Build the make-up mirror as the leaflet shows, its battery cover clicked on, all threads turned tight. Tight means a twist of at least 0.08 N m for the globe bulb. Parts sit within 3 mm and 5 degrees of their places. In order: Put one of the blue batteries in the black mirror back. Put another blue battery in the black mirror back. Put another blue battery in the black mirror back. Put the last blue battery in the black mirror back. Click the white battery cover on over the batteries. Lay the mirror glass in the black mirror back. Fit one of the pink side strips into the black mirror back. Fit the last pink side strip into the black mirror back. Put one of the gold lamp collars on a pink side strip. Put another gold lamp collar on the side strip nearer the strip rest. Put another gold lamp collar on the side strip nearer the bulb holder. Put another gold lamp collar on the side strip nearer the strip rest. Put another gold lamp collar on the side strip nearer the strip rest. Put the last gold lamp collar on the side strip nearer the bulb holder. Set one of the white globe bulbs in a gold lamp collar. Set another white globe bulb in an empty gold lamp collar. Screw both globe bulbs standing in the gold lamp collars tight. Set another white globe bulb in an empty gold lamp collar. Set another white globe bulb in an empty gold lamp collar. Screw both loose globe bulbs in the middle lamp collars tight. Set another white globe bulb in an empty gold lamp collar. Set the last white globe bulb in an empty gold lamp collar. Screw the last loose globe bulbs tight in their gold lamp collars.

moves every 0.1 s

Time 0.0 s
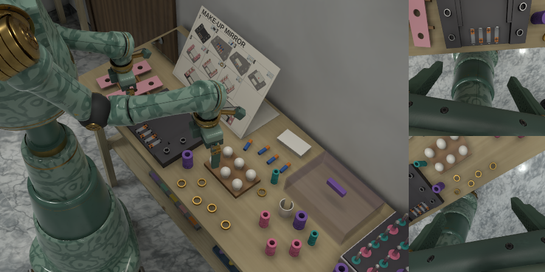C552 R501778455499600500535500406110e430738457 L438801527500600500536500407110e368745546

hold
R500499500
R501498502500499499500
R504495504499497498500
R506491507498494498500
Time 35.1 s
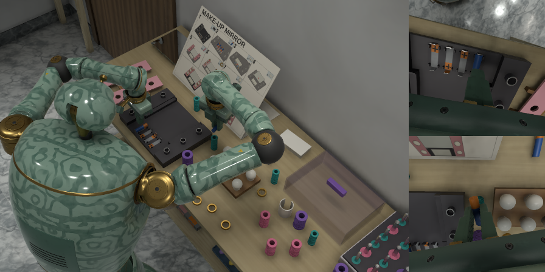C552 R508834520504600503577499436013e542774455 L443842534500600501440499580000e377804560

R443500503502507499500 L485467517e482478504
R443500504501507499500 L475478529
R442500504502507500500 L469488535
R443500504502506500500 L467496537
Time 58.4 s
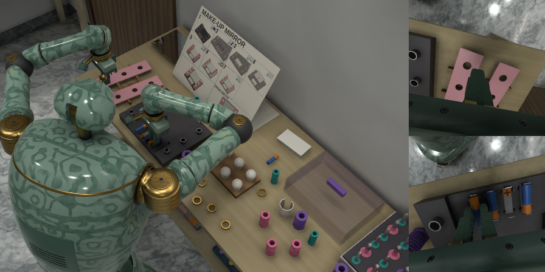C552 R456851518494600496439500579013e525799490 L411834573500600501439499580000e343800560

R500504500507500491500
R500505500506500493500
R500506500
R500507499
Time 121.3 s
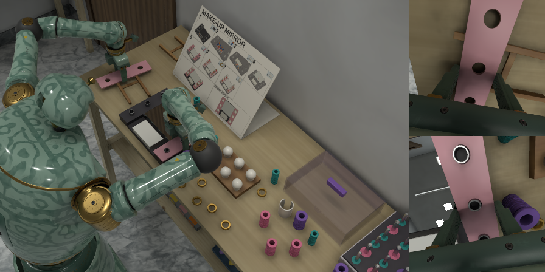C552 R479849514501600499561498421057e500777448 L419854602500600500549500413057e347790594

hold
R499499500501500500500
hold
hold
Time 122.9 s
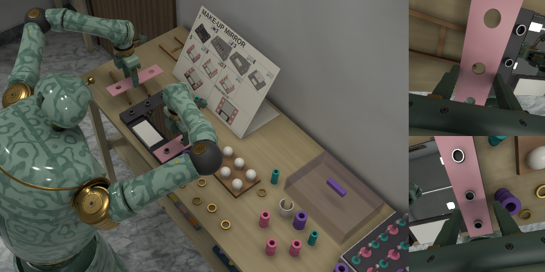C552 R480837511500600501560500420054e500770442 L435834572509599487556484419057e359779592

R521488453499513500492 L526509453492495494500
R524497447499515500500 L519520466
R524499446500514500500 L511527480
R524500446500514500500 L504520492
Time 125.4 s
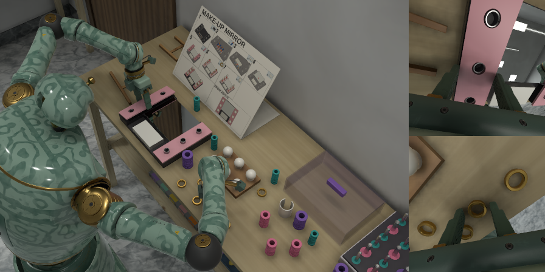C552 R506857454500600500512500401043e498786384 L445847557515597480559475423057e369785593

R499503499
L501500498
hold
R500499500500500500479
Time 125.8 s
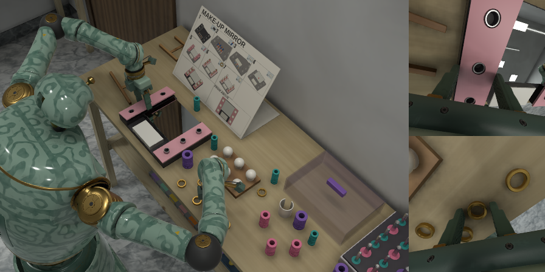C552 R506857454500600500512500401043e498787384 L445847557514597480559475423057e369785593

hold
hold
hold
L501499498500500501500
L500501498505500504500
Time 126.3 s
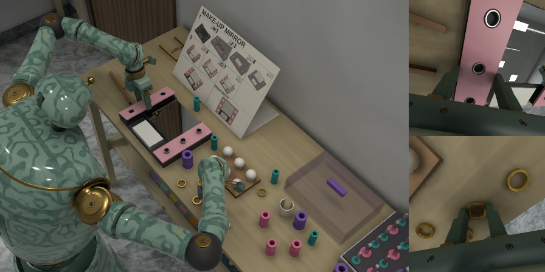C552 R506857454500600500512500401030e498787384 L445847557514597481559476423057e370784593

L500502498510500508500
L500502499513500510500
L500501500512500509500
L500501500508500505500
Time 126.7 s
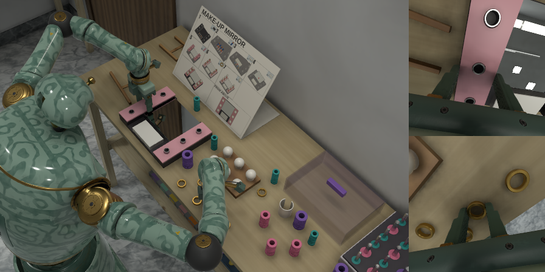C552 R506857454500600500512500401030e498787384 L445848557501600496561496421057e379779589

hold
hold
hold
R500487499 L499502500
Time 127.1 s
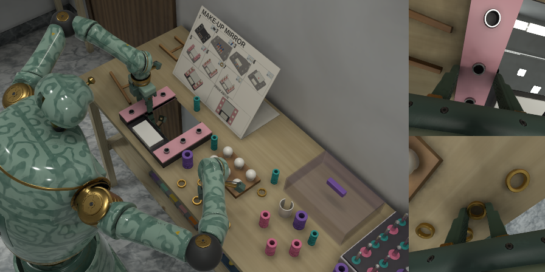C552 R506857454500600500512500401030e498787384 L445848557500600499561499421057e381778588

R500472500 L499505500500500500513
R498457501
R496451505
R487457519502495501500
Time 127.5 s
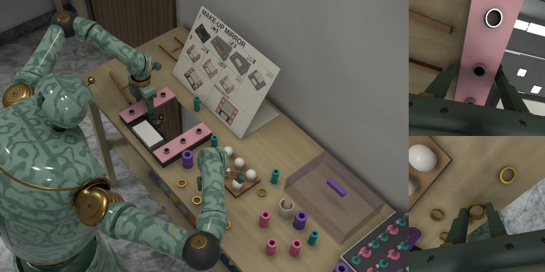C552 R505842455500600501512501401030e497782383 L445850557500600499561499421070e381779588

R478470535504490502500 L500498499
R471485545505487503500 L500490500
R469495549506486503500 L500480500
R468499549507486503500e510491541 L499471500
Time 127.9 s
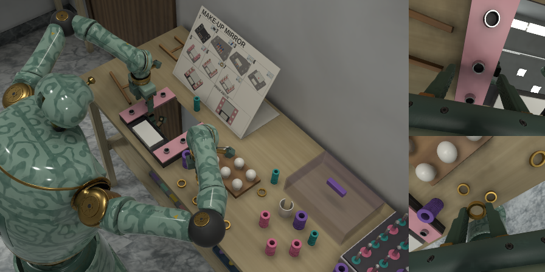C552 R495834472496600506528507404030e501774396 L445846557500600499561499421070e380777588

R468500550508485503500e508492542 L498468501
R468500550507485503500 L491472511
R467500551507485503500 L484479520
R467503550508485503500 L486490517
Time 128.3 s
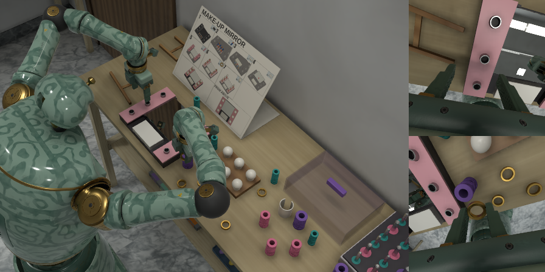C552 R484834490491599513545515412030e504772415 L443836560500600499561499421070e374771588

R469507548508485503500
R477518535506490502500
R485526522504495501500
R493519510502498501500
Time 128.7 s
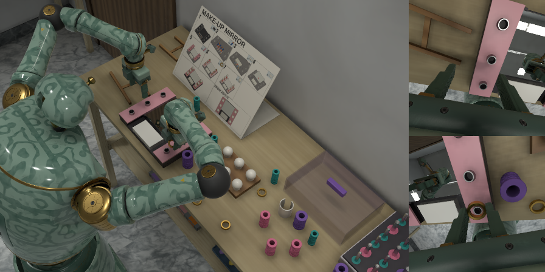C552 R472840507485597519559524423030e505777430 L440834563500600499561499421070e373771589

hold
R499501500
R499500500
R499500499
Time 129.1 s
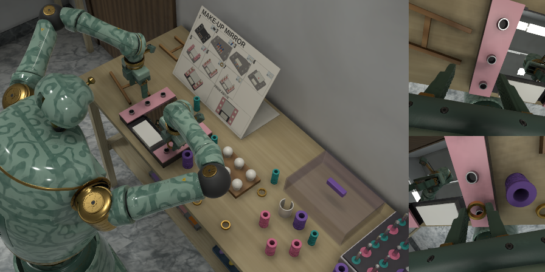C552 R472842508485597520559525423030e505778431 L440834563500600499561499421070e373771589

R496502496
R492505493
R490506492
R490507492
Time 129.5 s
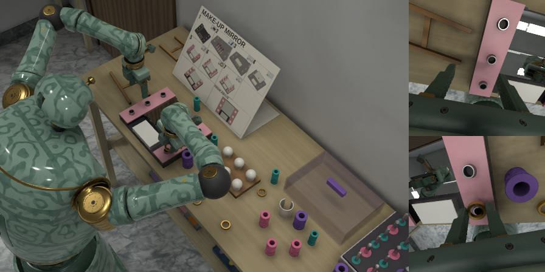C552 R470844507485597520559525423030e505779430 L440834563500600499561499421070e373771589

R494507494499501501500
R497506498
R499503501500500500500
R498501502
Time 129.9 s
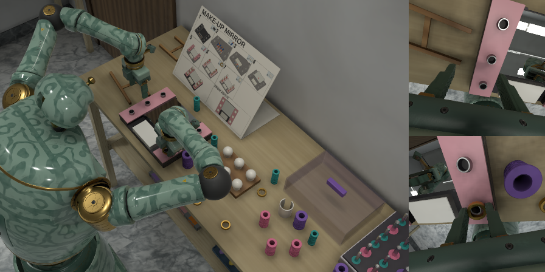C552 R468847505484597519559525423029e505780430 L440834563500600499561499421070e373771589

R498501502500500500504
R498501502
hold
R498500501500500499500
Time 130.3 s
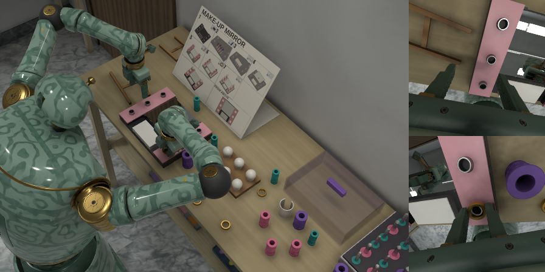C552 R467847506484597519559524423029e505780431 L441834563500600499561499421070e373771589

R499500501495500496500
R499501500490500492500
R500501500487500490500
R500501500488500490500
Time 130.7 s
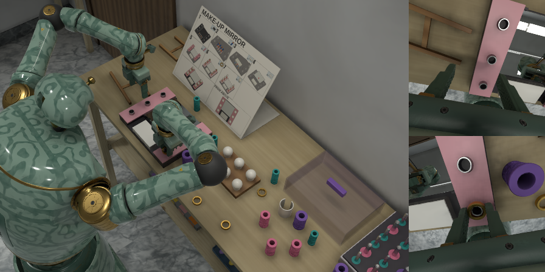C552 R467848506494600507560509421029e502774440 L440834563500600499561499421070e373771589

R500500500492500494500
R500500499497500497500
hold
hold
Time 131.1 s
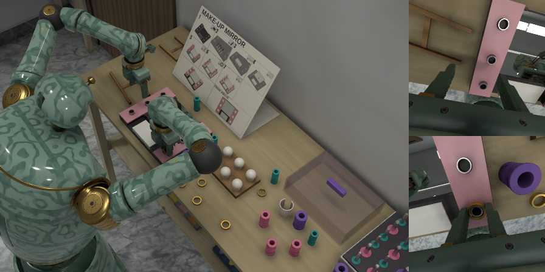C552 R467848506500600500561500420029e500771445 L440834563500600499561499421070e373771589

R499501500
R499502500500500500514
R499502500
R500501500
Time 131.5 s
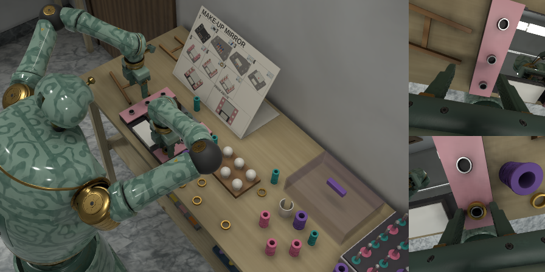C552 R467849506499600499561500420043e500772445 L440834563500600499561499421070e373771589

hold
R500498499
R499488499
R499477499 L502499497500500500483
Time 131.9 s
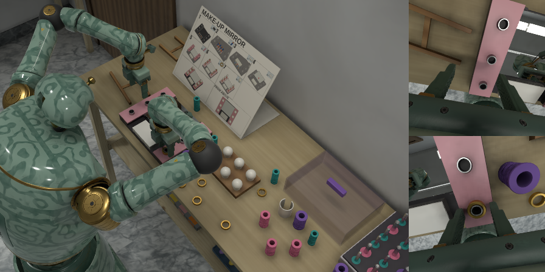C552 R467846506499600500561500420043e499771445 L441834563500600499561499421070e373771589

R500468495 L513499481
R502467488 L527499464501500500481
R506475473 L535499454
R508487458 L535499452
